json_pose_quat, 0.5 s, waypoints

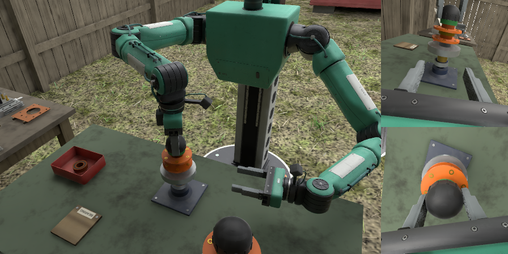R 666 10 206, -1 -1 -100, 84 53 -1, 56. L 634 196 123, 18 -98 0, -98 -18 0, 66. Base. Camera 1201 392 715, -70 -43 -57, -50 87 -4
{"right": {"position": [0.666, 0.010, 0.206], "rotation": [0.001, -0.482, -0.876, 0.004], "gripper": 0.056}, "left": {"position": [0.634, 0.196, 0.123], "rotation": [0.454, 0.543, -0.451, 0.544], "gripper": 0.066}, "base": [0.000, 0.000, 0.000]}

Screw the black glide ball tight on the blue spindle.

{"right": {"position": [0.666, 0.011, 0.206], "rotation": [0.001, -0.770, -0.637, -0.002], "gripper": 0.072}}
